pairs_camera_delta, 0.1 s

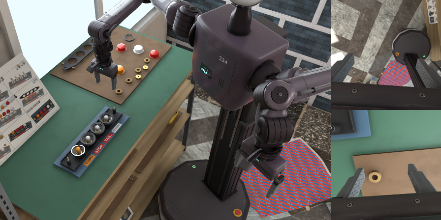R -271 -121 1662, -5 68 73, -88 -38 29, 76. L 240 183 988, -5 67 74, -61 -61 51, 110. Base. Camera 1247, 5 -68 -74

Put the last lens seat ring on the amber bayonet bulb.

R: position x=+10 y=-48 z=+46 rotation rx=+0.3 ry=+0.2 rz=-0.1 | L: position x=+0 y=+0 z=+0
